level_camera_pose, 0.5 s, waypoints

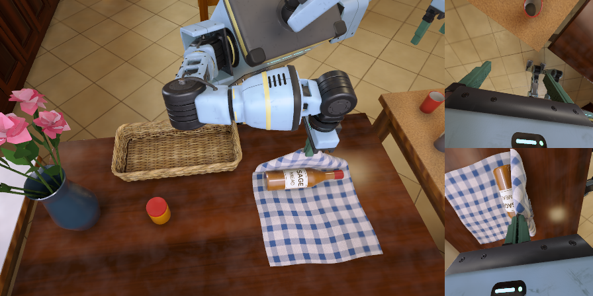R 218 609 404, 0 100 1, -9 -1 100, 2. L 622 508 757, 0 100 0, -90 0 -44, 110. Base. Camera 760, -1 83 56, 100 2 0
R555652351500600501491499600002 L655627439500600500410500456110 B500500500

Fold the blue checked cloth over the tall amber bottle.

R556667330500600500491500600000 L656627439500600500410500456110
